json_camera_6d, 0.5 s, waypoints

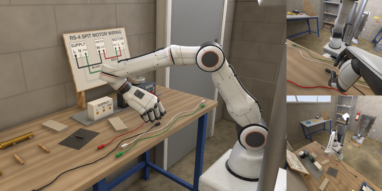R 47 102 1145, 26 71 65, 82 20 -54, 10, tips 24 44 155, 25 89 157, 9 62 106, -14 57 94, -30 55 84. Base. Camera 1407, -1 -93 -36
{"arm": {"position": [0.047, 0.102, 1.145], "rotation": [0.513, -0.674, 0.531, 0.818, 0.198, -0.540], "gripper": 0.010, "thumb": [0.024, 0.044, 0.155], "index": [0.025, 0.089, 0.157], "middle": [0.009, 0.062, 0.106], "ring": [-0.014, 0.057, 0.094], "little": [-0.030, 0.055, 0.084]}, "base": [0.000, 0.000, 0.000]}

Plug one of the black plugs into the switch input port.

{"arm": {"position": [0.044, 0.117, 1.132], "rotation": [0.608, -0.644, 0.463, 0.735, 0.237, -0.636], "gripper": 0.010, "thumb": [0.025, 0.044, 0.155], "index": [0.025, 0.089, 0.157], "middle": [0.009, 0.062, 0.105], "ring": [-0.014, 0.057, 0.094], "little": [-0.030, 0.055, 0.084]}, "base": [0.000, 0.000, 0.000]}
